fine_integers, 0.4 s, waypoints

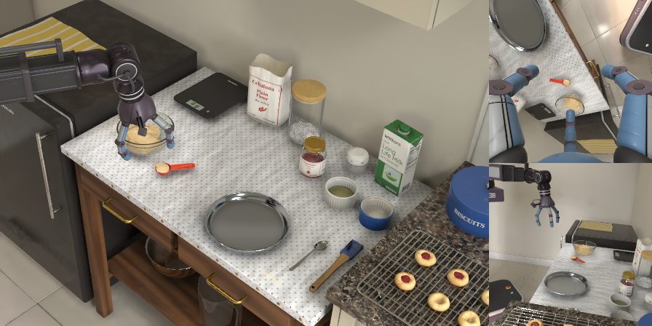R 244 -609 1038, 12 -15 -98, 31 94 -10, 106, tips 0 -62 147, 53 30 147, -52 30 147. Camera -1162 -731 2146, 76 -7 -64, -5 -100 4
24373,-60868,103788,4605,29541,-1903,10587,0,-6155,14665,5253,3030,14665,-5249,3031,14665

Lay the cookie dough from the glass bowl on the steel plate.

37041,-60676,105853,9640,25405,-3046,10213,0,-6004,14686,5078,2939,14671,-5077,2937,14672
